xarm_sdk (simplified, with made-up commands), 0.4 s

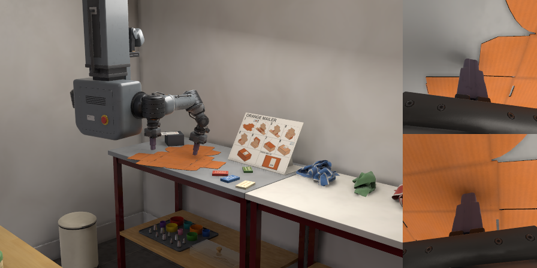R 633 -52 30, -6 21 -98, 22 -95 -21, 0. L 571 225 34, -1 -2 -100, 9 -100 2, 0. Base. Camera -1683 -1735 790, 80 56 -22, 58 -82 0
right.set_servo_cartesian([632.7, -51.9, 29.5, -167.7, 0.4, 13.3])
right.set_gripper_position(0)
left.set_servo_cartesian([570.6, 224.9, 34.0, 179.1, 0.7, 5.3])
left.set_gripper_position(0)
base.move(0.0, 0.0, 0.0)

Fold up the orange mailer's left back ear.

right.set_servo_cartesian([635.6, -48.8, 7.8, -165.1, -0.3, 12.6])
right.set_gripper_position(2)
left.set_servo_cartesian([571.8, 225.3, 11.6, 180.0, 0.0, 3.7])
left.set_gripper_position(1)
base.move(0.0, 0.2, 0.0)
